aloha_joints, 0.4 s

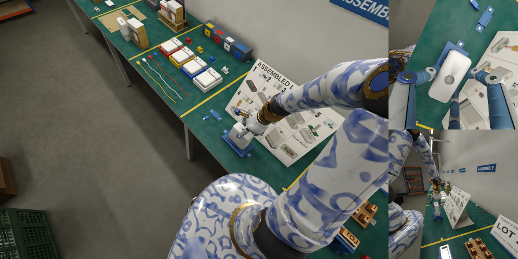R joints 2 25 17 129 15 22 24, 411 136 119, 4 23 -97, 91 -41 -6, 44, tips 0 -36 147, 22 17 144, -21 17 145. Torso joints 582. Base. Camera -2 180 788, 42 21 -88, 44 -90 0
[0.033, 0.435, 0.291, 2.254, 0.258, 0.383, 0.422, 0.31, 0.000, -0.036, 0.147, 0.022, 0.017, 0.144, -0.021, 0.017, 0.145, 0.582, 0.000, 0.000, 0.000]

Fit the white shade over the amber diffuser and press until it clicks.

[0.032, 0.456, 0.290, 2.254, 0.257, 0.364, 0.418, 0.02, 0.000, 0.003, 0.126, -0.012, -0.008, 0.118, 0.013, -0.008, 0.117, 0.582, 0.000, 0.000, 0.000]
